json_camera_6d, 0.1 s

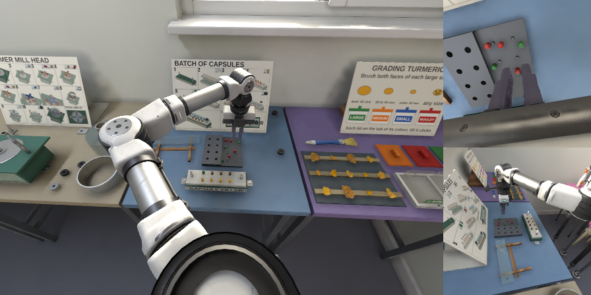R 62 -53 731, 0 66 75, 100 4 -3, 15. Base. Camera 604, 0 -65 -76
{"arm": {"position": [0.062, -0.053, 0.731], "rotation": [0.048, -0.750, 0.660, 0.999, 0.036, -0.033], "gripper": 0.015}, "base": [0.000, 0.000, 0.000]}

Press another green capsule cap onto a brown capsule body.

{"arm": {"position": [0.075, -0.048, 0.763], "rotation": [0.048, -0.755, 0.654, 0.999, 0.035, -0.033], "gripper": 0.015}, "base": [0.000, 0.000, 0.000]}
